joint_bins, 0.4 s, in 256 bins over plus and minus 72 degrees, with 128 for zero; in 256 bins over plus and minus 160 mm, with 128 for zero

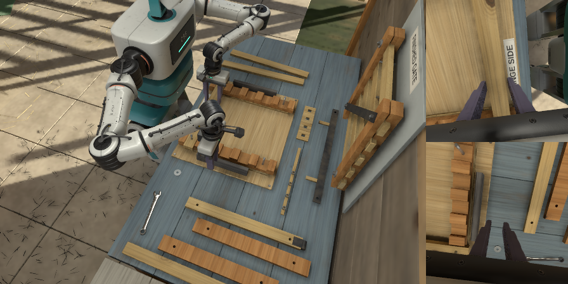R joints 90 71 -82 117 93 -97 46, 391 -330 129, 0 0 -100, 0 -100 0, 26. L joints 83 16 -93 128 82 -91 22, 256 22 50, 0 0 -100, -100 1 0, 48. Torso joints 362. Base. Camera 594 -849 1023, -21 55 -81, 93 36 0

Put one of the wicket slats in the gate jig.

126 140 130 126 127 128 113 90 133 130 136 130 137 124 131 96 128 128 128 128
